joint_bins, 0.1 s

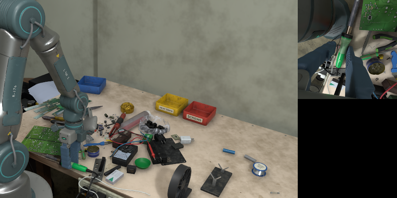R joints -40 11 145 -1 28 80, 252 182 764, -5 -6 -100, 62 78 -7, 32. Torso joints 19. Camera 188 -929 1590, 26 85 -45, 96 -27 6

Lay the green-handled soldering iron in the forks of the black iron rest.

128 129 128 128 126 128 92 128
